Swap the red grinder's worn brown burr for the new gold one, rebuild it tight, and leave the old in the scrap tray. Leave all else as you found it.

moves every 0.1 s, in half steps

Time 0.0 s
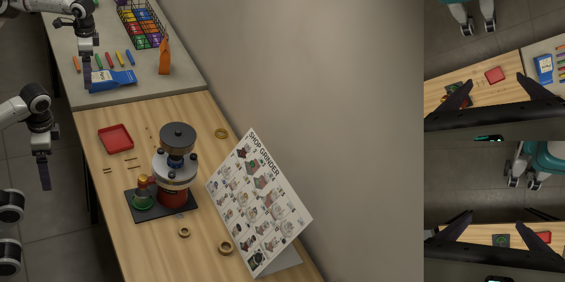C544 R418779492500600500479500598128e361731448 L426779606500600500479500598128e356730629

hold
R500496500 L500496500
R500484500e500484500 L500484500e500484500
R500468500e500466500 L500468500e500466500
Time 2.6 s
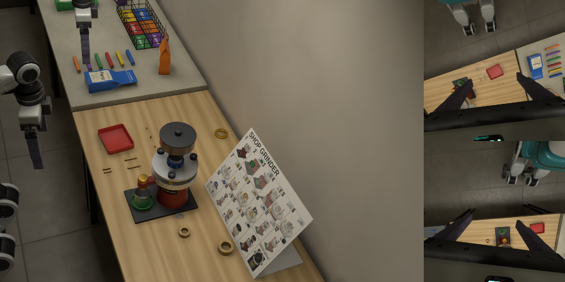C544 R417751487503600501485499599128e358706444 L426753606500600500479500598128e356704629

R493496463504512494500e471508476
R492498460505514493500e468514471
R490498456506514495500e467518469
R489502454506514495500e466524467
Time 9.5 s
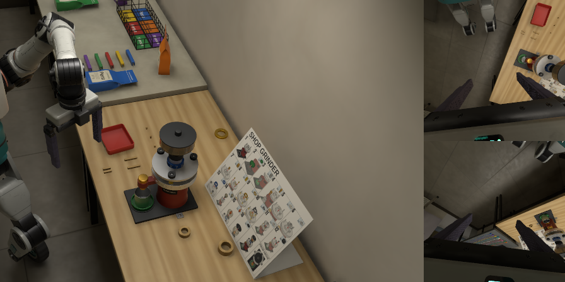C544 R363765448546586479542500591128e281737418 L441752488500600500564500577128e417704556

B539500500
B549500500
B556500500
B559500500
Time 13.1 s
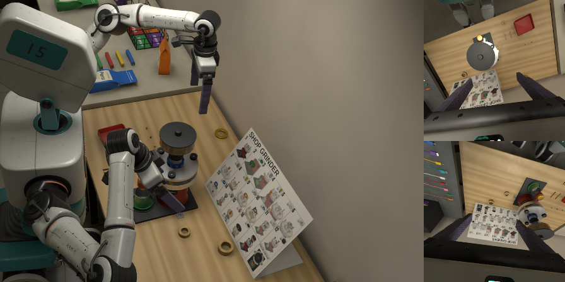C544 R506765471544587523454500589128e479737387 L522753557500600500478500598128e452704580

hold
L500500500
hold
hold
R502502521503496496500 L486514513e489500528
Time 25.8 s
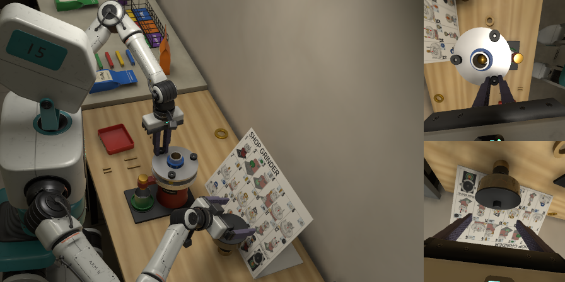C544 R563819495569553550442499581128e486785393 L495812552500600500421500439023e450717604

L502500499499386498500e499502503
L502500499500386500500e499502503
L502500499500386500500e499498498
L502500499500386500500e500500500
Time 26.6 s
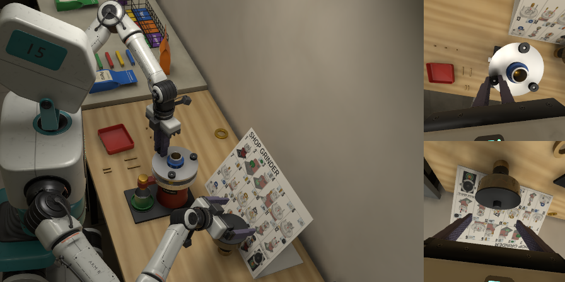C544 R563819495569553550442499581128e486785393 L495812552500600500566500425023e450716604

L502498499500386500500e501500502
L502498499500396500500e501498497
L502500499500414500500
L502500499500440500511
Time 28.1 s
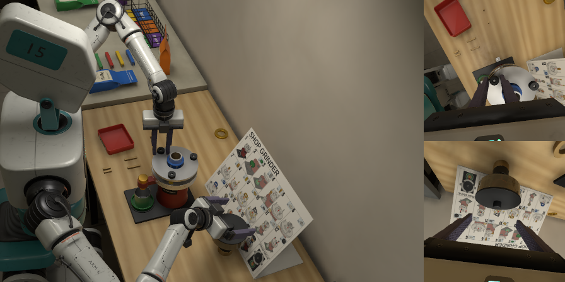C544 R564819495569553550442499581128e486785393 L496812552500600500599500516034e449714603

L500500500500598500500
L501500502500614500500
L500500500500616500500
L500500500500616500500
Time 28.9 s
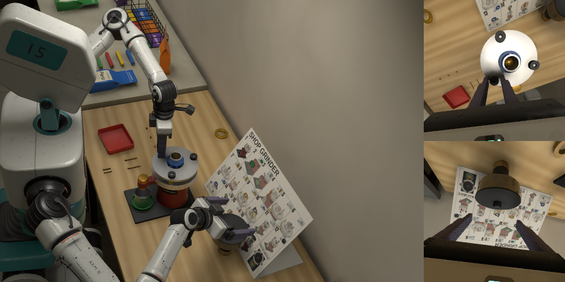C544 R563819495569553550442499581128e486785393 L496812552500600500504500400034e453727611

L500500500500616500500
L500500500500616500500
L500500500500616500500e504520509
L500500500500616500500
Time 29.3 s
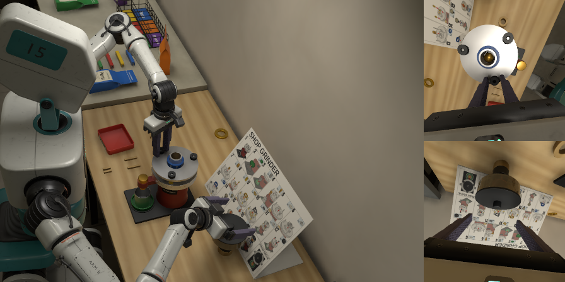C544 R564819495569553550442499581128e486785393 L496812552500600500425500434034e454732613

L500500500498616501500
L500502500498616501500e503518505
L500502500500614500500
L499500498500616500500
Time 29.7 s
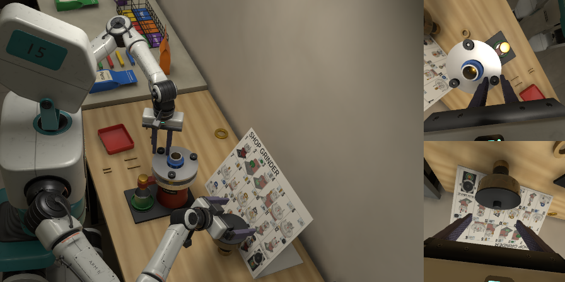C544 R564819495569553550442499581128e486785393 L496812552500600500401500516034e454736614

L500500500500616500500e504516505
L501500502500616500500
L500500500500612500500
L500500500500596500500e503510501
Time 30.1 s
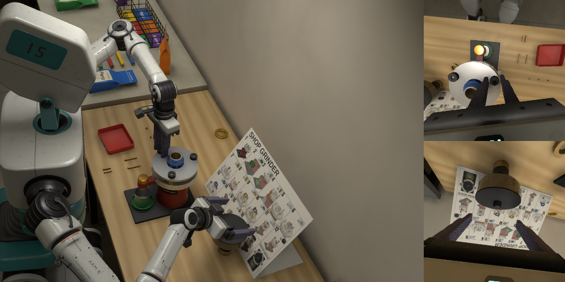C544 R564819495569553550442499581128e486784393 L496812552500600500441500581034e455740615

L500500500500576500466
L500500500500544500500
hold
hold
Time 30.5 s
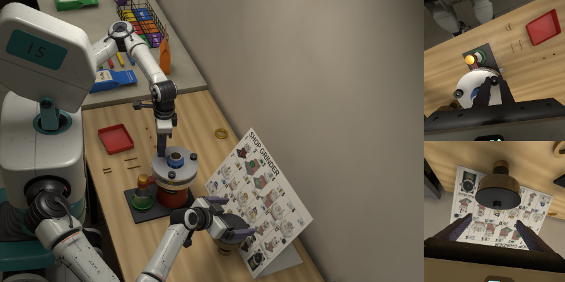C544 R564819495569553550442499581128e486785393 L495812552500600500484500599023e455741616

L502500499502492499500
L502500499502450499500
L500500500500406500500
L500500500500388500500e496480495
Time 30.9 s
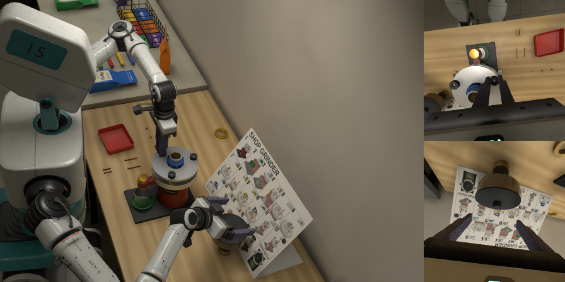C544 R563819495569553550442499581128e486785393 L495812552500600500449500586023e455740615

L500500500500384500500
L502500499500384500500
L502500499500384500500e497480493
L502500499500384500500
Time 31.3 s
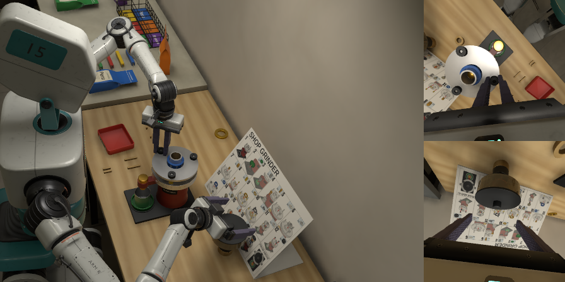C544 R563819495569553550442499581128e486785393 L495812552500600500401500515023e454736614

L502500499500384500500
L500500500500384500500
L502500499500384500500e496476491
L502500499500386500500
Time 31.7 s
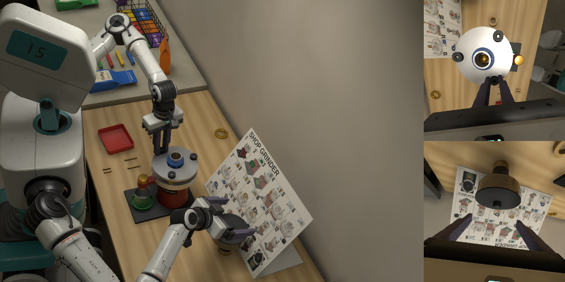C544 R563819495569553550442499581128e486785393 L495812552500600500426500433023e453732613

L502500499500386500500
L502500499500384500500e495476489
L502500499500384500500
L502500499500384500500
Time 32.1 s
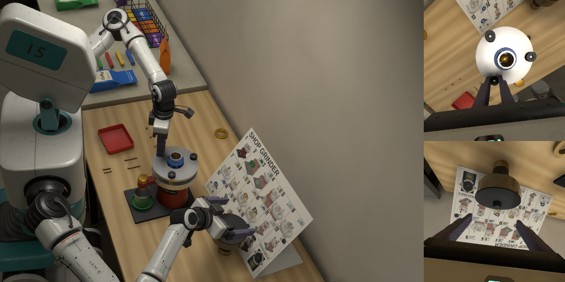C544 R563819495569553550442499581128e486785393 L495812552500600500493500400023e452727611

L502500499500384500500e495472485
L502500499500384500500
L502500499500384500500
L502500499500384500500
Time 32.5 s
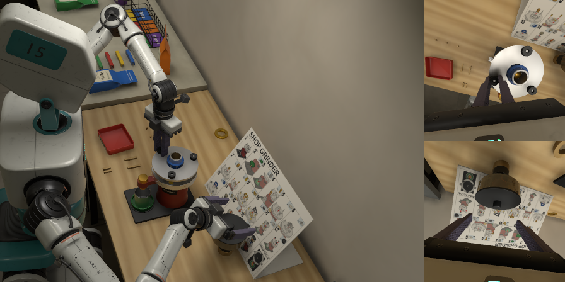C544 R563819495569553550442499581128e486785393 L495812552500600500573500432023e451721608

L502500499500388500500e493468477
L502500499500404500500
L502500499500424500511
L500500500500456500500
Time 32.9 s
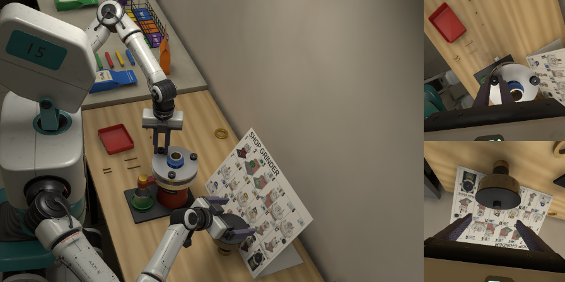C544 R563819495569553550442499581128e486785393 L496812552500600500600500509023e449715604

L500500500501484502500
L502500499501496502500
L500500500
hold
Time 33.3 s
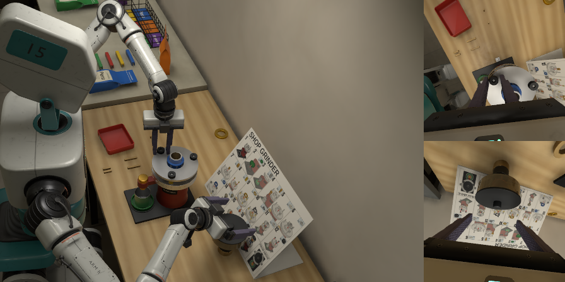C544 R564819495569553550442499581128e486785393 L496812552500600500599500517034e450715603

hold
hold
hold
L500500500500550500500
L500500500500598500500
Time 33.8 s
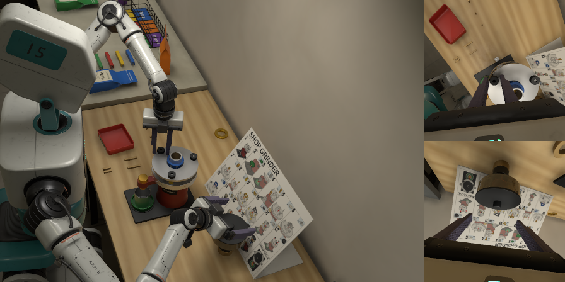C544 R563819495569553550442499581128e486785393 L496812552500600500600500490034e450716604

L500500500500614500500
L500500500500616500500e507526519
L500500500500616500500
L500500500500616500500
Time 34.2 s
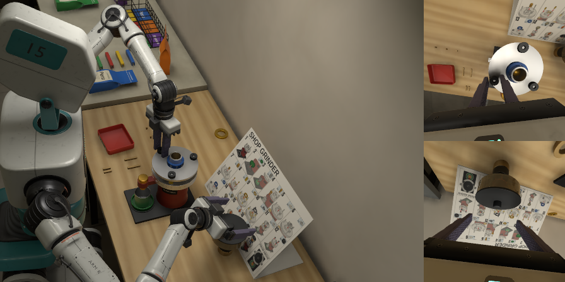C544 R564819495569553550442499581128e486784393 L496812552500600500556500417034e451722608

L500502500498616501500
L500500500498616501500e503522512
L500500500500616500500
L499500498500616500500
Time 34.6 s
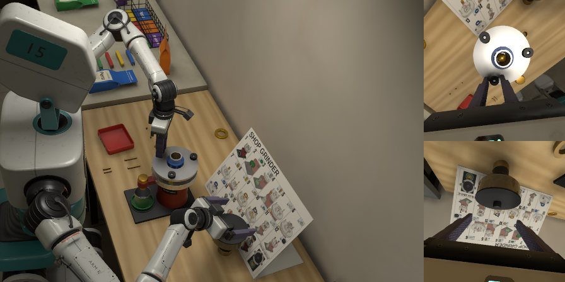C544 R564819495569553550442499581128e486785393 L496812552500600500481500402034e453728611

L500502500500616500500
L500500500500614500500e503518507
L500500500500614500500
R500500500 L500500500500616500500
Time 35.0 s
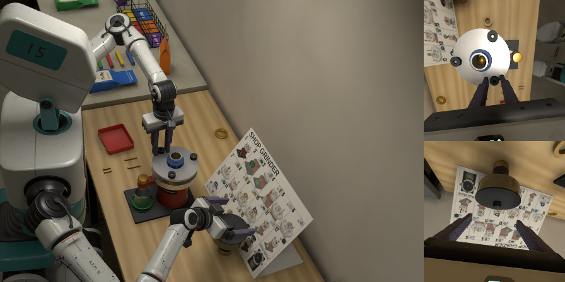C544 R563819495569553550442499581128e486785393 L496812552500600500408500462034e454733613

L500500500500616500500e504518505
L500500500500616500500
L499500498500616500500
L500500500500616500500e504514503
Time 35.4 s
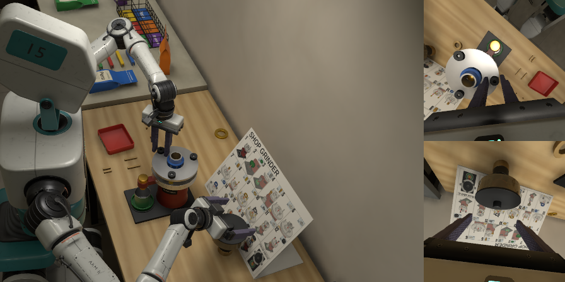C544 R564819495569553550442499581128e486785393 L495812552500600500412500548034e455738615

L501500502500616500500
L500500500500614500500
L500502500501598502500e504510500
L500500500501574502466
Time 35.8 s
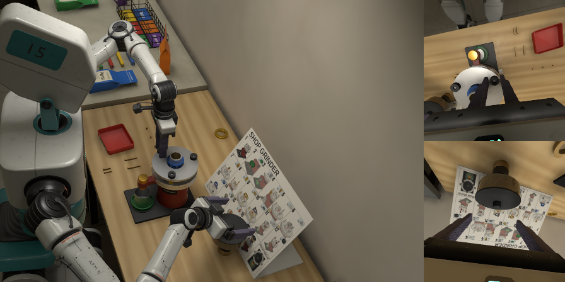C544 R564819495569553550442499581128e486785393 L496812552500600500472500596034e455741615

L500500500500542500500
L500500500
hold
hold
hold
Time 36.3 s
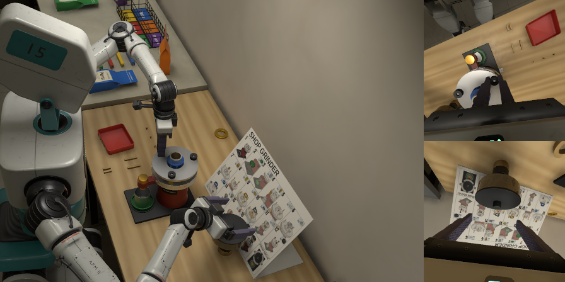C544 R564819495569553550442499581128e486785393 L495812552500600500483500599023e455741615

L502500499500492500500
L502500499500452500500
L502500499500408500500
L500500500500388500500e497480495
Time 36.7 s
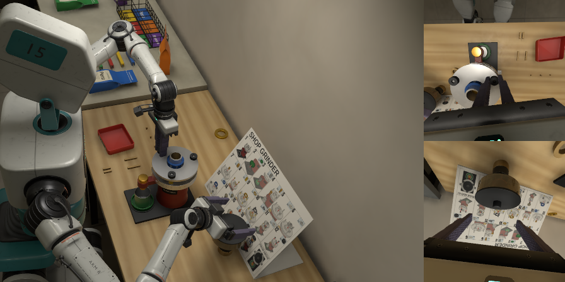C544 R563819495569553550442499581128e486785393 L495812552500600500450500586023e455740615

L500498500500384500500
L502498499500384500500
L502498499500384500500e497480493
L502498499500384500500
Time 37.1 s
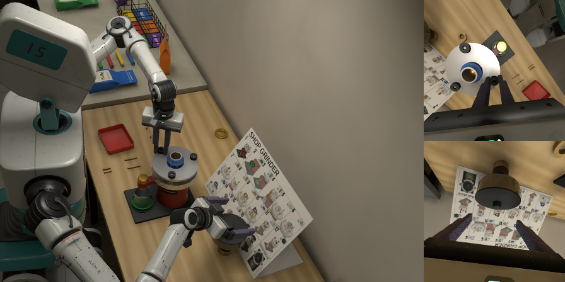C544 R563819495569553550442499581128e486785393 L495812552500600500400500505023e454736614

L502498499500384500500
L500500500500384500500e495478494
L500500500500384500500
L502500499500384500500
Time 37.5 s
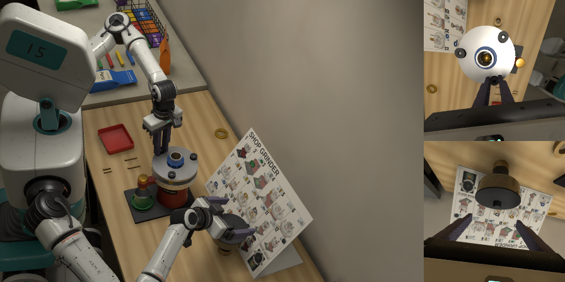C544 R564819495569553550442499581128e486785393 L496812552500600500433500426023e453732613

L502500499500384500500
L502500499500384500500e495474489
L500500500500384500500
L500500500500384500500
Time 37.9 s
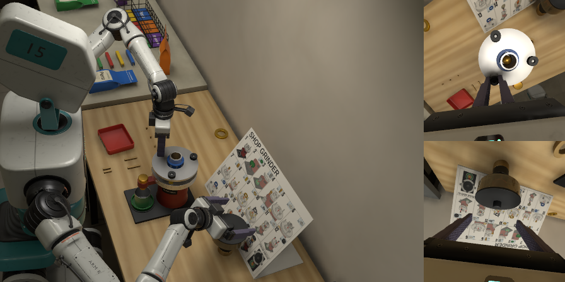C544 R563819495569553550442499581128e486785393 L495812552500600500504500400023e452727611

L502500499500384500500e495474485
L502500499500386500500
L502500499500386500500
L500500500500384500500e493470481
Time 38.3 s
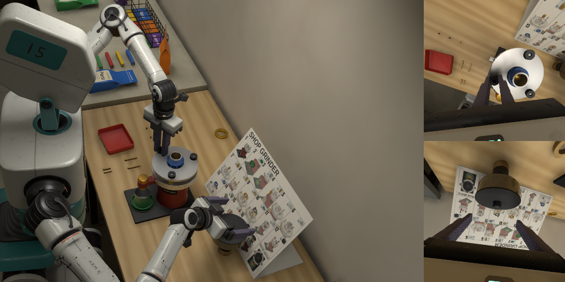C544 R563819495569553550442499581128e486785393 L495812552500600500586500449023e451721608

L500498500500386500500
L502500499500402500500
L502500499500424500511
L502500499500456500500
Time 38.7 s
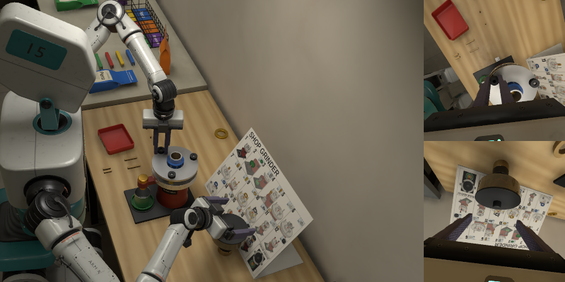C544 R563819495569553550442499581128e486785393 L495812552500600500600500509023e450716604

L502500499500484500500
hold
L498500501
hold
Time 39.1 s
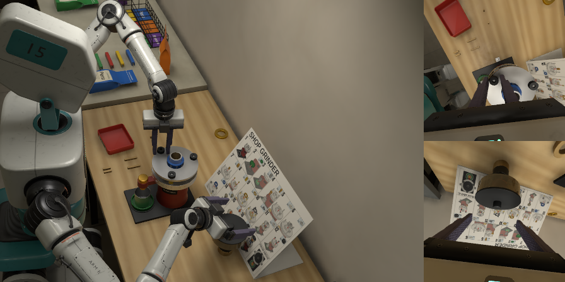C544 R564819495569553550442499581128e486785393 L496812552500600500599500516034e450715604

L500500500500500500500
L500500500
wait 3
L500500500500550500500
L500500500500598500500
L500500500500614500500e506526517
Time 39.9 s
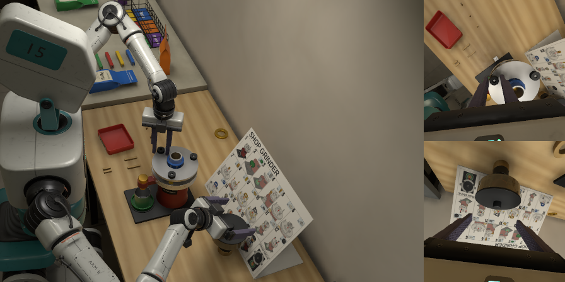C544 R564819495569553550442499581128e486785393 L496812552500600500598500480034e450718606

L500500500500616500500
L500500500500616500500
L501500502500616500500
L500500500500616500500e506522513
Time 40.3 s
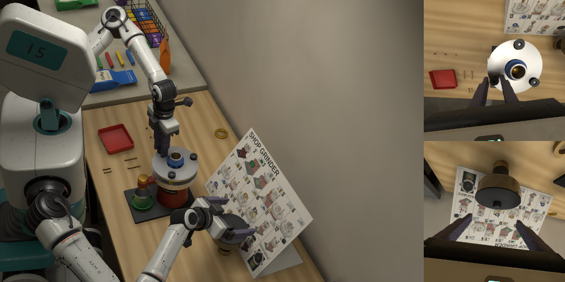C544 R564819495569553550442499581128e486785393 L496812552500600500546500411034e452725610

L499500498500616500500
L500502500500616500500
L500502500500616500500
L500500500500616500500e503518507
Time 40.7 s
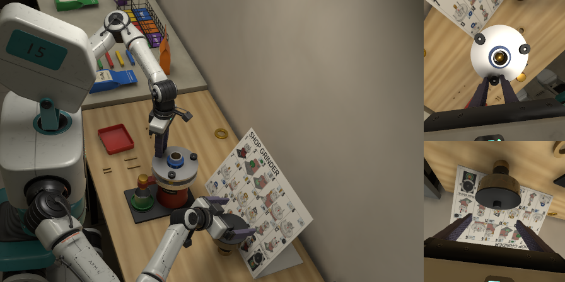C544 R564819495569553550442499581128e486785393 L496812552500600500460500408034e453730612

L500500500500616500500
L500500500500616500500
L500500500500616500500e503518507
L500500500500616500500
